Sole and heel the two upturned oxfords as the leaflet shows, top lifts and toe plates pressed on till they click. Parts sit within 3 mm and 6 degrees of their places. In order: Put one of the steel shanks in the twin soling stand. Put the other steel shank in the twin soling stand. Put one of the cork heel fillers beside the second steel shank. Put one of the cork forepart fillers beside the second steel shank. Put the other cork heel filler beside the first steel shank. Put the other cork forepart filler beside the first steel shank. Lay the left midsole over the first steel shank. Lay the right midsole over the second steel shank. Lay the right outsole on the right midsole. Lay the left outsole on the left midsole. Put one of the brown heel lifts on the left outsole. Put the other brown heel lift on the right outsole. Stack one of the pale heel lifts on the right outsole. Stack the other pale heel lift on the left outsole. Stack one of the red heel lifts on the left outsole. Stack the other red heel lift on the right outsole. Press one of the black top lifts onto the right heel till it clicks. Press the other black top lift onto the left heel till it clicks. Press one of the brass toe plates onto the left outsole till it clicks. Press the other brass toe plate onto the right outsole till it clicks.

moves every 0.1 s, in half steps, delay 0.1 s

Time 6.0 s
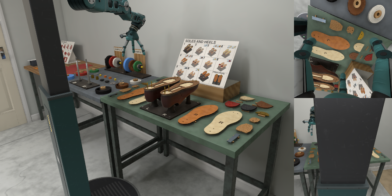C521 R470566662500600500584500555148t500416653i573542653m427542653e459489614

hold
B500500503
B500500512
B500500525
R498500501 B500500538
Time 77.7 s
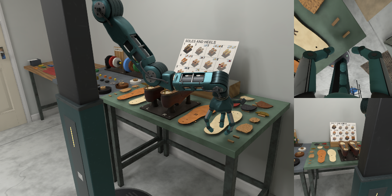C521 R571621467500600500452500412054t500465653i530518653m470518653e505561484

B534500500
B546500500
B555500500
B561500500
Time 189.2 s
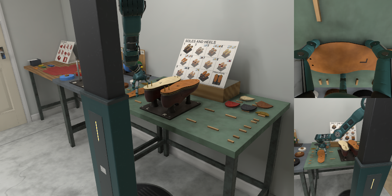C521 R479633640500600500403500477133t500425653i563536653m434538653e472554575

R502478501i493496501m509494502
R500462500
R500456500t500504501m509494502
R502462501m509494502
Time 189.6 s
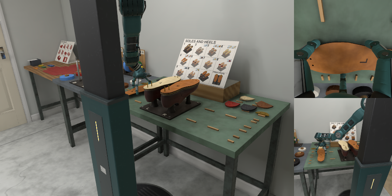C521 R479627640500600500403500477132t500426653i562536653m434538653e472556572

R502474501499500502500
hold
hold
hold
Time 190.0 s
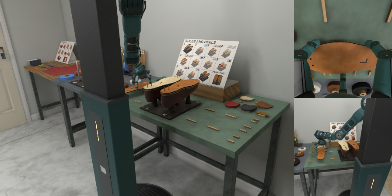C521 R479623640500600500403500477132t500425653i562536653m434538653e473556572

B496500500
Rt499504501i493498501m509493502 B484500500
Rt499504501i493498501m509493502 B469500500
Rt499504501i493498501m509493502 B462500500
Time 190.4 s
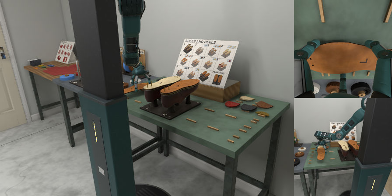C521 R477624638499600499403499477132t500425653i562536653m434538653e471556570

Rt499504500i493498501m509493502 B467500500
Rt499504500i493498501m509493502 B482500500
Rt499504500i494498501m509493502
Rt499504501i494498501m509493502
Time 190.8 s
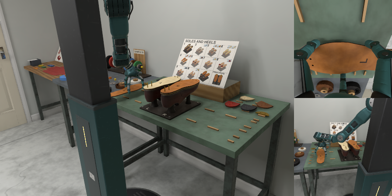C521 R466622628501600500403501477132t500425653i562536653m434538653e461556561

Rt499504501i494498501m509493502
Rt499504501i494498501m509493502
Rt499504501i494499501m509493502
Rt499504501i494499501m509493502
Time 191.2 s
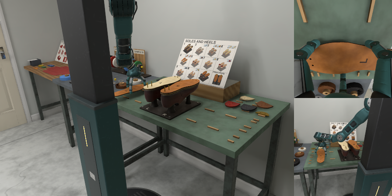C521 R468624630500600500403499477132t500425653i562536653m434538653e462556562

Rt499504501i494499501m509492502
Rt499504501i494499501m509492502
Rt499504501i494499501m509492502
Rt499504501i494499501m509492502
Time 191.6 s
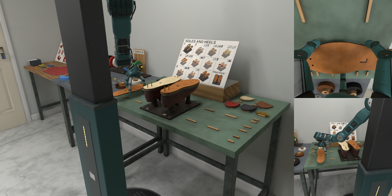C521 R468624630500600500403499477132t500425653i562536653m434538653e462556562

R499494496t499504501i494499501m509492502
R506484494t499504501i494499501m509492502
R519472491t499504501i494499501m509492502
R538454486t499504501i494499501m509492502
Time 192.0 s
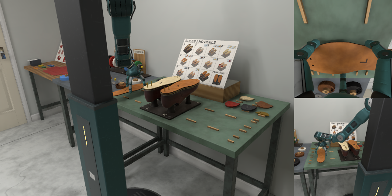C521 R470621629500600500403500477132t500425653i562536653m434538653e463557560

R551438478t499504501i494499501m509492502
R557426470t499504501i494499501m509492502
R561420464t499504501i494499501m509492502
R564420461t499504501i494499501m509492502
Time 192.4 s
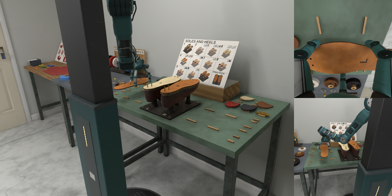C521 R482606623500600500403500477132t500425653i562536653m434538653e468561555

R565424457498498499500t499504500i494499501m509492502
R567428454t499504500i493499501m509492502
R568440450t499504501i493500501m509492502
R565462447t499504501i493500501m509492502
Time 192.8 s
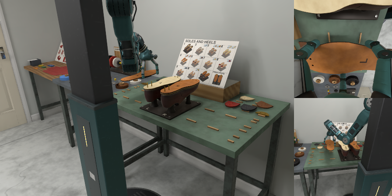C521 R496591613500600500403500476132t500425653i562536653m434538653e474564551

R555480450498500499500t499504501i493500501m509492502
R539492462t499504501i493500501m509492502
R522498477t499504501i493500501m509492502
R509500492t499504501i493500501m509492502
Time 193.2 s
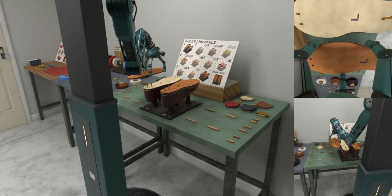C521 R504589605500600499403500476132t500425653i562536653m434538653e477566547

R502500499t499504501i493500501m509492502
Rt499504501i493500501m509492502
Rt499504501i493500501m509492502
R503498497t499504501i493500501m509492502
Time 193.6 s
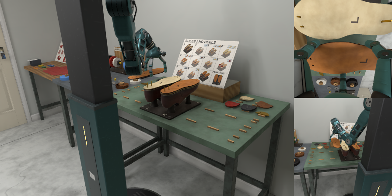C521 R505589605500600499403500476132t500425653i562536653m434538653e477566546

R516498490t499504501i493500501m509492502
R538500478t499504500i493500501m509492502
R564500461t499504500i493500501m509492502
R582500450i493500501m509492502
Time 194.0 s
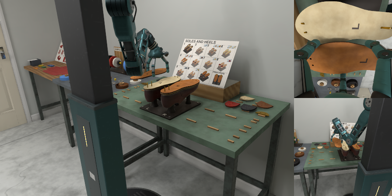C521 R512589600500600499403500476132t500425653i562536653m434538653e480567543

R585502449t499504501i493500501m509492502
R572508455t499504501i493500501m509492502
R546512472t499504501i493500501m509492502
R521510487t499504501i493500501m509492502
